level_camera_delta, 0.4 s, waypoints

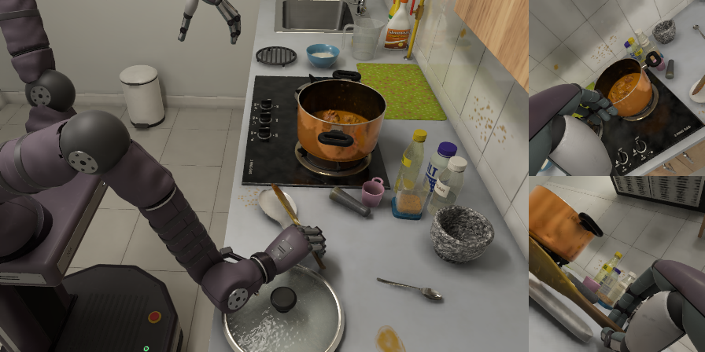R 108 746 614, 59 66 46, 52 -75 41, 3, tips 15 31 139, 16 51 140, 4 48 140, -12 46 135, -27 46 121. L -145 417 1026, 0 100 0, -100 0 4, 114, tips 15 24 137, 21 -109 141, 4 -109 141, -13 -110 136, -28 -111 118. Camera 771, 0 65 76, 100 0 0

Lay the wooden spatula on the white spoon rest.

R501500500498495497497t501532487i504482491m501492496r500498500 L500500501
